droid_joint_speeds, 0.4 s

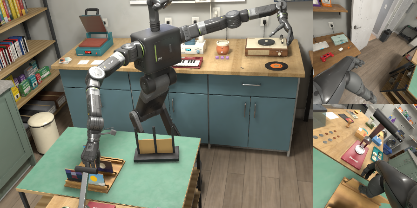R joints 87 69 -121 47 86 -35 44, 459 -738 138, -1 1 -100, 60 -80 -1, 26, tips 15 26 125, 24 68 125, 6 68 125, -10 40 66, -22 40 59. L joints -67 124 64 14 146 -93 -4, 499 572 450, -2 -74 -68, -94 -21 25, 96, tips 15 12 123, 21 -106 124, 4 -106 125, -13 -107 122, -28 -104 102. Torso joints 388. Base. Camera 1719 -1150 1215, -73 46 -50, 58 81 -9

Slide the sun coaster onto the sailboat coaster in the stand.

[-0.01, -0.01, 0.00, -0.01, 0.01, 0.01, -0.01, 0.72, 0.000, 0.000, 0.000, 0.000, 0.000, 0.000, 0.000, 0.000, 0.000, 0.000, 0.000, 0.000, 0.000, 0.000, 0.000, 0.00, 0.00, 0.00, -0.01, 0.00, 0.00, 0.00, 0.00, 0.000, 0.000, 0.000, 0.000, 0.000, 0.000, 0.000, 0.000, 0.000, 0.000, 0.000, 0.000, 0.000, 0.000, 0.000, 0.000, 0.000, 0.000, 0.000]
